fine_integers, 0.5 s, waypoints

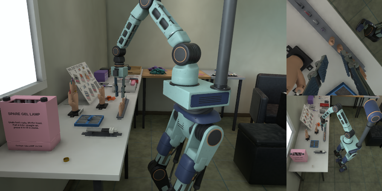R 279 -405 894, 0 0 -100, -68 73 0, 38. Base. Camera 544 894 1255, -30 -91 -27, -95 31 1
27881,-40480,89377,-11460,29225,1,3761,0,0,0

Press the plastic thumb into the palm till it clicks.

26405,-39122,83827,-17878,25811,11,3762,-11,-8,1
